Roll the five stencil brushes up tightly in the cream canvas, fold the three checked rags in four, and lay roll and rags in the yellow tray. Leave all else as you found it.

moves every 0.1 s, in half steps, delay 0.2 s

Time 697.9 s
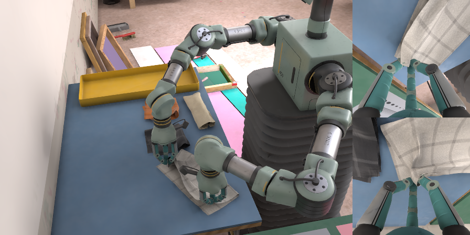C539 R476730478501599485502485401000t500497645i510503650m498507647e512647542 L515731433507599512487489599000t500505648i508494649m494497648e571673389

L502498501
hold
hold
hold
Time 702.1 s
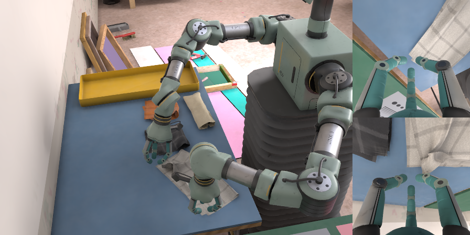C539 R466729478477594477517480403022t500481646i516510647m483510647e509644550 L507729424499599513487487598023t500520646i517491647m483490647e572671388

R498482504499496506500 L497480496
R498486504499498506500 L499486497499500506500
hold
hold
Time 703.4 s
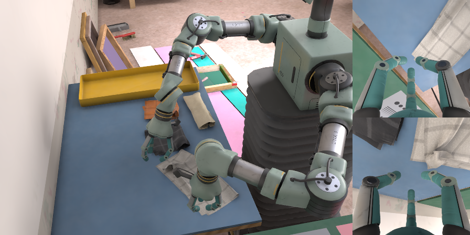C539 R465725478471592474533484407050t500466646i528517647m471517647e510640552 L506725422491599513488486598023t500520646i517491647m483490647e575670386

R510500499510464510500
R512500500510464510500
R511500501510464510500
R511500501510462510500
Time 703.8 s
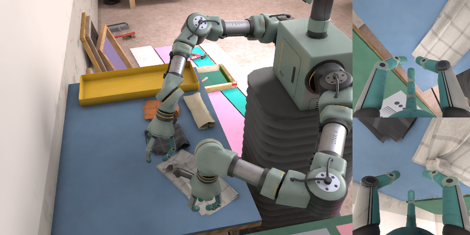C539 R467725478471592473555493417056t500464646i531518647m469518647e510640552 L506725422491599513488486598023t500520646i517491647m483490647e575670386

R511500501509462509500
R511500501509464509500
R511500501509464509500
R511500501510464510500
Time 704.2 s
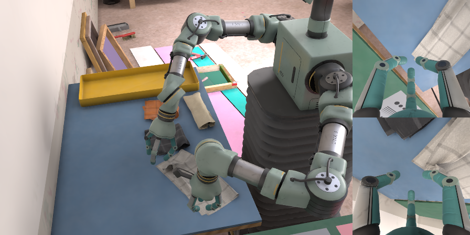C539 R468725477472592472573502432056t500464646i531518647m469518647e510640552 L506725422491599513488486598023t500520646i517491647m483490647e575670386

R509500500510464510500
R510500499509464512500e504500493
R512500500508464511500
R512500500508464511500
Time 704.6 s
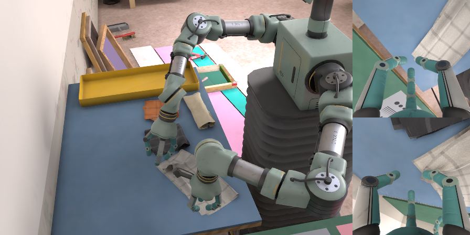C539 R469726477473592472586510450056t500464646i531518647m469518647e509640553 L506725422491599513488486598023t500520646i517491647m483490647e575670386

R512504502509466509500
R515512501507474508500
R521524500504484505500
R522526498
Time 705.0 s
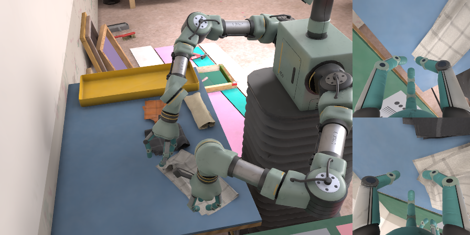C539 R471727476473592470594518471056t500464646i531518647m469518647e510639552 L506725422491599513488486598023t500520646i517491647m483490647e575670386

R517526498
R512518500
R509514500
hold
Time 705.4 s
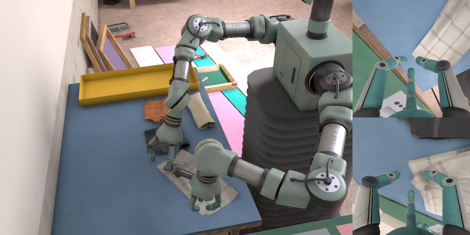C539 R474732476473592470595520475056t500464646i531518647m469518647e510641551 L506725422491599513488486598023t500520646i517491647m483490647e575670386

R504502502
hold
hold
hold
hold
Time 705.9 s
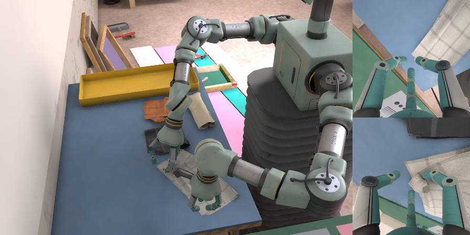C539 R474733476473592470595520475056t500464646i531518647m469518647e510642551 L506725422491599513488486598023t500520646i517491647m483490647e575670386

hold
hold
hold
R504498502
hold
hold
R501498503
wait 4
R504498502
hold
hold
hold
R501500503
hold
R502500505
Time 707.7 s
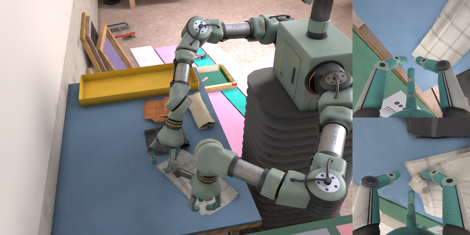C539 R474734475473592470595520475056t500464646i531518647m469518647e510643550 L506725422491599513488486598023t500520646i517491647m483490647e575670386

R501498510
R499498513
R498498512
R498500512
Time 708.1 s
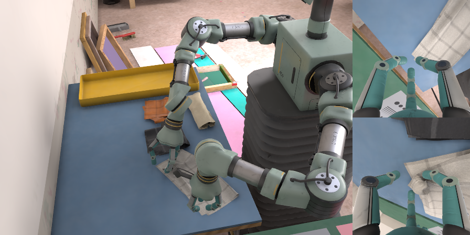C539 R474734476473592470595520475056t500464646i531518647m469518647e510643551 L506725422491599513488486598023t500520646i517491647m483490647e575670386

R499500513
R499500513
R499498513
R499498513i501500500
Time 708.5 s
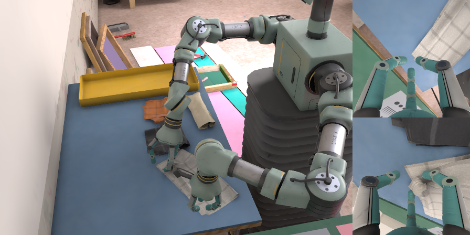C539 R474735478473592470595520475055t500464646i530518647m469518647e509643552 L506725422491599513488486598023t500520646i517491647m483490647e575670386

R499500513
R498500512i502500500
R498500512
R499500513
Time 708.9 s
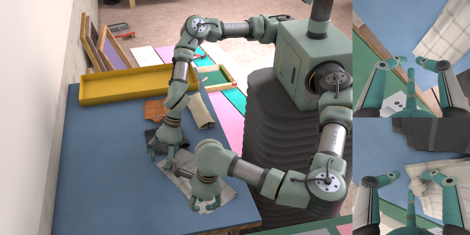C539 R473735480473592470595520475055t500464646i530518646m469518647e509643554 L506725422491599513488486598023t500520646i517491647m483490647e575670386

R499500513i503501501
hold
R501500507
Ri504501502
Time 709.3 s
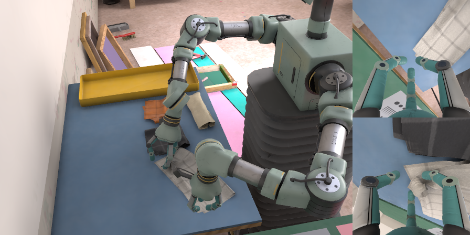C539 R472735482473592470595520475054t500464646i529517646m469518647e508643556 L506725422491599513488486598023t500520646i517491647m483490647e575670386

Ri505501502
hold
Ri506502502
Ri507502501
L503496504
L501498510
Ri507502502 L501500519498500499500
Ri507503502 L501504532496500498500
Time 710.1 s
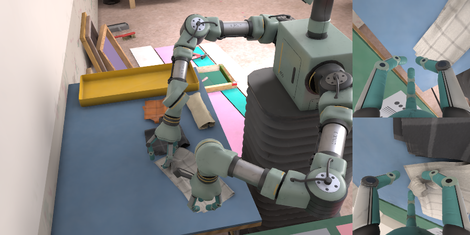C539 R472735482473592470595520475055t500464646i529517646m469518647e508643556 L506725422491599513488486598023t500520646i517491647m483490647e575670386

Ri508503502 L500508541496498495500
L500510550494500494500
L500510555492500493500
L499510556491500495500
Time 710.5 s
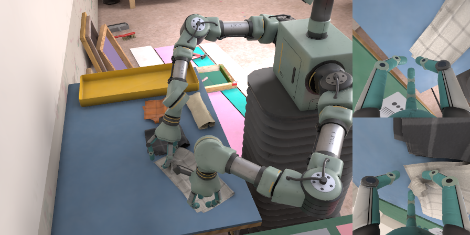C539 R472735482473592470595520475055t500464646i530517646m469518647e508643556 L506726427492599511488488599023t500520646i517491647m483490647e572671387

Ri508503502 L500512559491500495500
Ri509503502 L500512559493500496500
L500512559494500494500
L500514557492500493500
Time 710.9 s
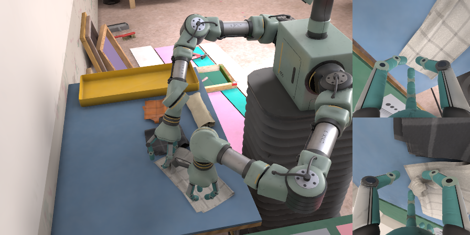C539 R472735482473592470595520475055t500464646i530517646m469518647e508643556 L505728435495600507487493599023t500520646i517491647m483490647e565672392

Ri509504501 L501518553492500493500
L501524539e468524530
L500526525
L500526512
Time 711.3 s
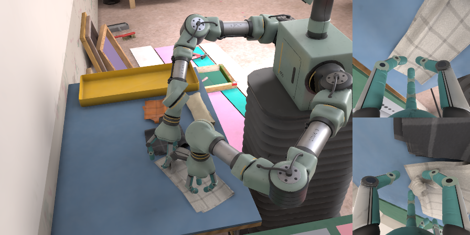C539 R472735482473592470595520475055t500464646i531517647m469518647e508643556 L505731446499600502487498599023t500520646i517491647m483490647e557674397

Ri508504502 L503520504
L502512501
hold
L501498503
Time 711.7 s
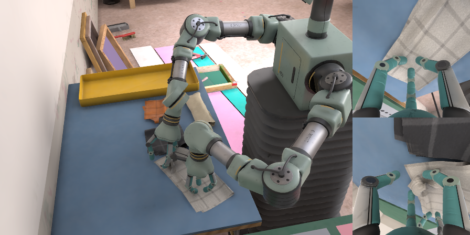C539 R472735482473592470595520475056t500464646i532518646m469518647e508642556 L505736449500600501487499599023t500520646i517491647m483490647e555678399

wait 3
L502500501
L502502501
Ri507504502 L502504501
L501504503
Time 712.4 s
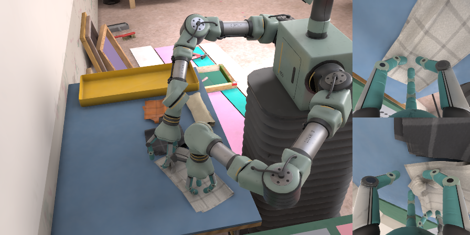C539 R472735482473592470595520475056t500464646i532518646m469518647e508642556 L505737449500600501487499599023t500520646i517491647m483490647e555678399

L501504503
hold
L502504501
hold
Ri507505502 Lm500501500
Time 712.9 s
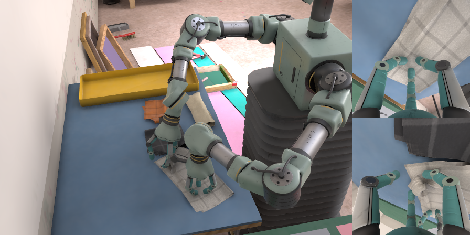C539 R472735482473592470595520475056t500464646i531518647m469518647e508642556 L505738449500600501487499599021t500519646i516491646m484491646e555679400

Lt500499500
L504502502i501499500
hold
hold
Li501499501m499500501
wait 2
R503502504
R501502507
R501502510 Li501499501m498499501
R500502512
R499502511i508503502
R499502511
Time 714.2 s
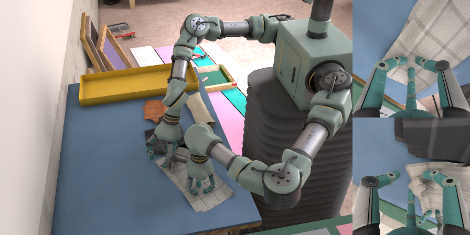C539 R472735483473592470595520475056t500464646i531519647m469518647e508642557 L505738449500600501487499599021t500519646i516491646m484491646e555679399

R499502511i508501502
R498502512
R498502512i509500502
R498502512i509500501 Li501498501
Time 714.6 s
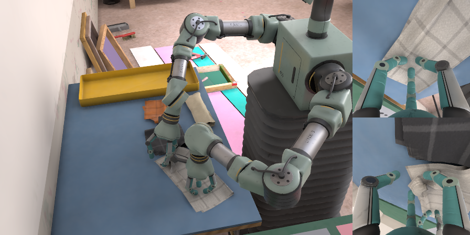C539 R472734484473592470595520475056t500464646i530520647m469518647e508642558 L505738449500600501487499599021t500519646i516491646m484491646e555679399

R498504512
R498502512i509500501 Lm497499501
R498502512i509500501
R498502512i509499501
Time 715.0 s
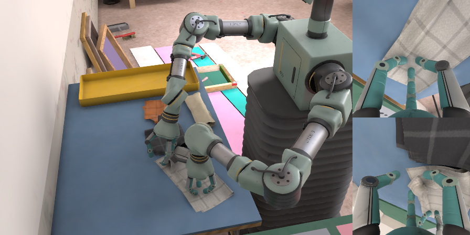C539 R471734486473592470595520475056t500464646i531519647m469518647e508642559 L505738449500600501487499599021t500519646i516491646m484491646e555679400

hold
R501502507
Lm497498501
Ri507501501 Li501498501
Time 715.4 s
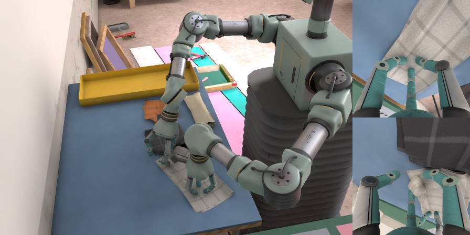C539 R470734487473592470595520475056t500464646i532518647m469518647e507642560 L505738449500600501487499599022t500519646i516491646m484491646e555679400

hold
hold
R495498497t500498500i509503501m498501500 L502496501t500509500i510493501m489494501
R488492493 L502488501t500517500i520487500m480488500
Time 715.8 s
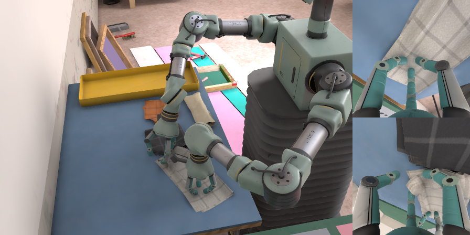C539 R470734487473592470595520475056t500464646i532517647m469518647e507642560 L505738449500600501487499599022t500519646i516491646m483490646e555679400

R480478487i508503501 L502478501t500517500i523485499m477487499
R479464484 L501468503t500511500i513492499m488493499
R492450489500500500500i500501500 L500464504i502500500m499499500
R511444497501502498500i494499499 L497466505i497503500m504502500
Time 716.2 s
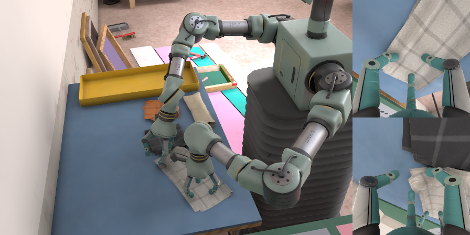C539 R468733486473592471595519475064t500462646i539520648m467519647e507642560 L505736449500600501487499599063t500535647i535478646m464479646e555678399

R536456506505504496500i493499499 L491476509i496503500
R555474512507506492500 L485484510498502499500
R567490516508508490500 L482492513
R571494516508508489500i499499500 L480494512m501501500
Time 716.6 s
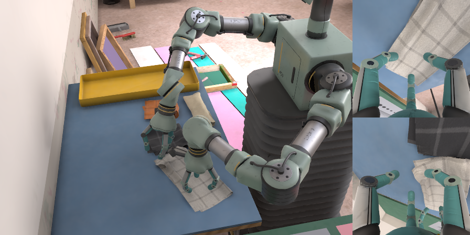C539 R469725485474592472595519474062t500462646i535520647m467519647e509637559 L504731449500600501487499599062t500538647i534480646m466480646e554675400

R571494516508508489500 L482494513499502502500
R573494517508506489500 L482494513
R573494517508506489500 L482494513499504502500
R571496516508506489500 L480496512
